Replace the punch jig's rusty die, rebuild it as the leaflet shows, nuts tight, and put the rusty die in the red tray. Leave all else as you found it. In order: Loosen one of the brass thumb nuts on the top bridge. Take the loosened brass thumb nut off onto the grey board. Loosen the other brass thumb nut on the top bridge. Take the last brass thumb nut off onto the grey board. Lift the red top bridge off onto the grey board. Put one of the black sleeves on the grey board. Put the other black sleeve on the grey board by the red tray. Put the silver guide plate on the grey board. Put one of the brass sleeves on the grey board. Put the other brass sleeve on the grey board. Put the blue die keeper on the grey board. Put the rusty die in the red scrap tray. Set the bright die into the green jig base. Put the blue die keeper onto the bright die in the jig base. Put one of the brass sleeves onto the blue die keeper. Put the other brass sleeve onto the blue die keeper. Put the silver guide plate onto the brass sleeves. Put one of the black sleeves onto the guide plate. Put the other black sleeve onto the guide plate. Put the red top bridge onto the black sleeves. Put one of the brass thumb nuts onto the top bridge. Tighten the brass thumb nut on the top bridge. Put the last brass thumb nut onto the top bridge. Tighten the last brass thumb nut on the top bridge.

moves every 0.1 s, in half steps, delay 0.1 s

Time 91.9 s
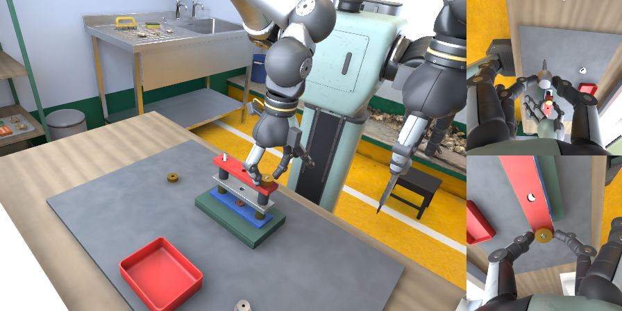C534 R528594374500600500593500537032t500474645i523603629m500524647r477602630e503507444 L574563346500600500433500426020t500521645i523422645m500483646r477422645e640484385

R500498504500614502500e504502498
R500498502498614500500e502506496
R498498502498614500500r500502498e500504498
R498500504500616500500e504504496
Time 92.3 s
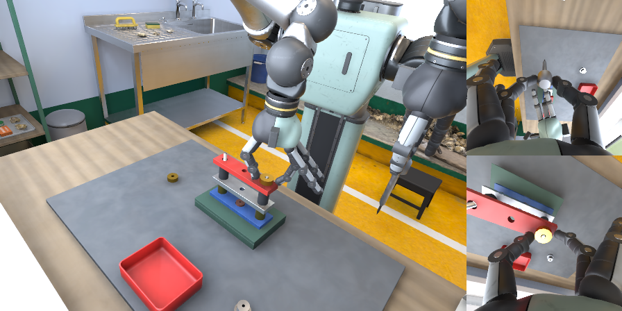C534 R528594374500600500589500454032t500474645i523603629m500524647r477601631e503507444 L574563346500600500433500426020t500521645i523422645m500483646r477422645e640484385

R500498504500612500500e504502496
R500498504500612500500e504502498
R498498504500616500500e504500498
R498498504500614500500e500508496
